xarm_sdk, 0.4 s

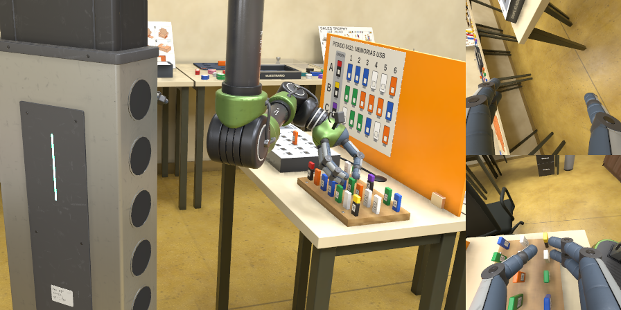R 342 -393 859, -54 -56 -63, -69 73 -6, 17, tips 0 -18 145, 12 16 147, -12 17 147. L 510 221 865, 72 0 -69, -69 0 -72, 126, tips 0 75 145, 12 -74 147, -12 -74 147. Base. Camera -800 -544 1263, 89 34 -31, 37 -93 5
right.set_servo_cartesian([342.3, -392.8, 859.3, -174.6, -50.4, -140.8])
right.set_gripper_position(117)
right.move_thumb(0.0, -18.0, 145.1)
right.move_index(11.5, 16.4, 146.7)
right.move_middle(-11.5, 16.6, 146.7)
left.set_servo_cartesian([509.6, 221.0, 865.5, -133.8, -0.1, -90.0])
left.set_gripper_position(850)
left.move_thumb(0.0, 75.2, 145.4)
left.move_index(11.5, -74.1, 146.5)
left.move_middle(-11.5, -74.1, 146.5)
base.move(0.0, 0.0, 0.0)

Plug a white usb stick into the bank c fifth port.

right.set_servo_cartesian([341.2, -393.6, 808.1, -174.7, -51.0, -140.2])
right.set_gripper_position(118)
right.move_thumb(0.0, -17.7, 145.1)
right.move_index(11.5, 16.0, 146.3)
right.move_middle(-11.5, 16.7, 146.6)
left.set_servo_cartesian([509.9, 220.8, 865.4, -133.8, -0.1, -90.0])
base.move(0.0, -0.1, 0.0)
